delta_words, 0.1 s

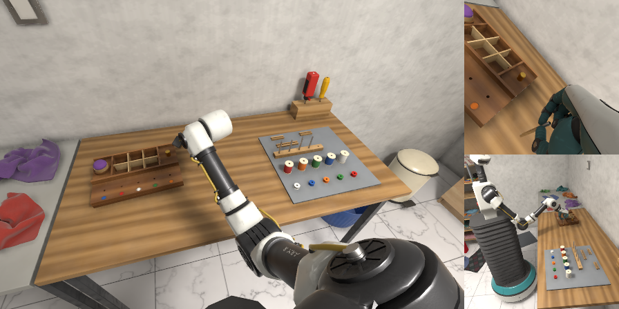R -110 544 553, -2 100 3, -55 -4 84, 0, tips 17 36 106, 19 53 108, 7 45 65, -10 42 58, -21 40 53. Base. Head -37 43. Camera 1453, 1 70 71, 100 -2 0

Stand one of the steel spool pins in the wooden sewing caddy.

R left 52 down 8 near 13 ccw 6t501504498i501496498m500500500r500500500l501500500 B500500500 E501500
